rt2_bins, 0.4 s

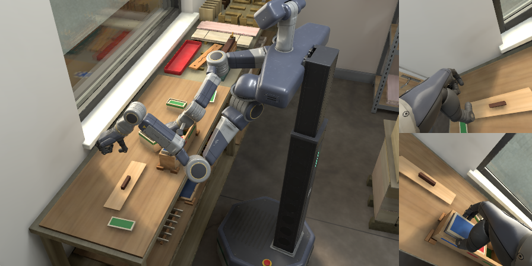R 410 258 914, 1 -1 -100, 99 16 1, 51, tips 14 12 124, 23 78 125, 6 78 125, -10 43 56, -22 42 51. L 513 502 1030, 0 0 -100, -91 -42 -1, 29, tips 16 -16 107, 16 -77 107, 6 -44 74, -10 -40 66, -21 -39 60. Base. Camera -362 1368 2117, 37 -67 -64, -88 -48 -2

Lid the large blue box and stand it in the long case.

0 128 128 129 128 128 128 111 126 108 131 129 138 130 127 139 130 128 128 128 128 128 128 128 128 128 128 128 128 178 128 128 128 128 128 128 128 128 128 128 128 128 128 128 128 128 128 128
